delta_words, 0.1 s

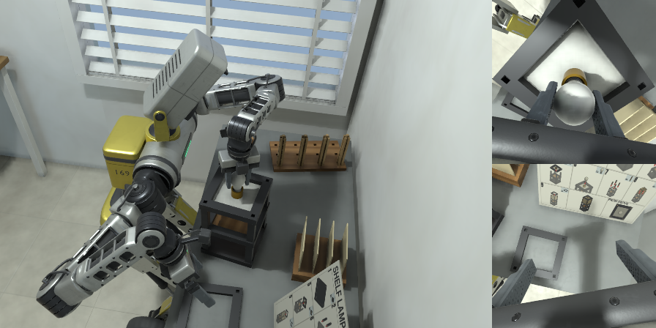R -60 913 517, 50 87 -7, 31 -25 -92, 110. L 18 947 873, 0 100 -1, 96 1 28, 46. Base. Camera 1245, 3 70 71, 100 -5 0

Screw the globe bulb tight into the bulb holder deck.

R right 0 L right 1 away 1 cw 27 close 4 B500500500
